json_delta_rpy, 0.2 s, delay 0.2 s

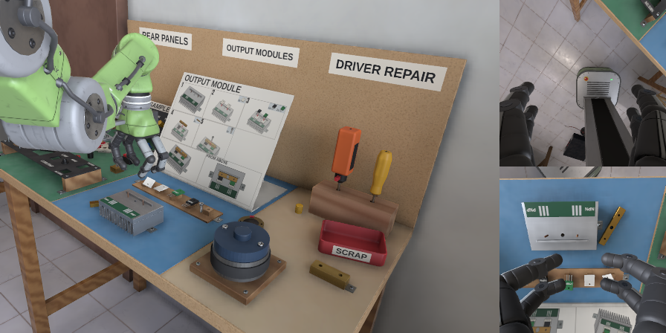R 456 -218 891, 0 0 -100, 60 80 0, 47, tips 18 -32 134, 18 31 133, -18 31 133, -18 -31 133. L 351 167 1024, 0 0 -100, 0 -100 0, 126, tips 18 74 147, 18 -74 147, -18 -74 147, -18 74 147. Base. Camera -291 -418 1227, 92 -7 -38, -4 -100 9

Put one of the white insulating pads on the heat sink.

{"right": {"position": {"x": 26.9, "y": -13.5, "z": -20.0}, "rotation": {"roll": 0.1, "pitch": 0.2, "yaw": 1.1}, "grip": 0.25, "thumb": {"thumb_x": 0.0, "thumb_y": 3.4, "thumb_z": -0.3}, "index": {"index_x": 0.0, "index_y": -1.6, "index_z": -0.6}, "middle": {"middle_x": 0.0, "middle_y": -1.6, "middle_z": -0.6}, "ring": {"ring_x": 0.0, "ring_y": 1.6, "ring_z": -0.6}}, "left": {"position": {"x": 0.5, "y": 0.0, "z": -0.2}}}
